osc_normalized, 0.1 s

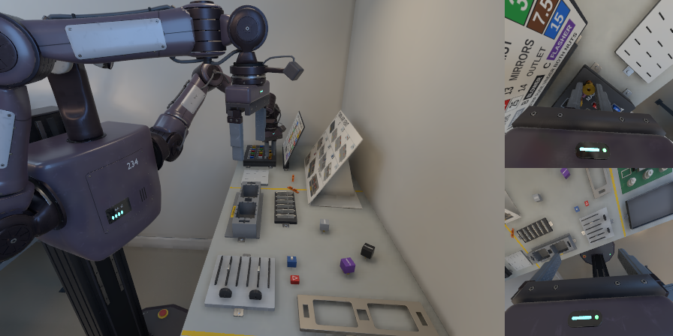R 437 79 355, 0 0 -100, 0 -100 0, 110. L 272 725 64, 1 0 -100, -63 -77 0, 24. Base. Camera 629 -380 536, -34 84 -43, 93 37 -2

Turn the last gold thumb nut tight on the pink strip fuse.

[0.000, 0.000, 0.000, 0.000, 0.000, 0.000, -1.00, 0.000, 0.000, 0.000, -0.001, -0.001, -0.312, 1.00, 0.000, 0.000, 0.000]
